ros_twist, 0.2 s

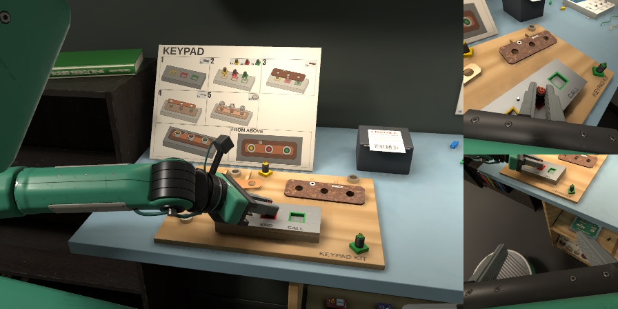R 374 -320 184, 49 55 -68, 72 -69 -4, 110. L 660 -55 56, 60 -63 -49, -72 -69 -1, 14. Camera 0 -205 523, 84 28 -46, 30 -95 -3

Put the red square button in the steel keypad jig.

right_twist: {linear: {x: 0.000, y: 0.000, z: 0.000}, angular: {x: 0.00, y: 0.00, z: 0.00}}
right_gripper: {position: 0.110}
left_twist: {linear: {x: 0.001, y: 0.000, z: -0.007}, angular: {x: 0.00, y: 0.00, z: 0.00}}
left_gripper: {position: 0.000}
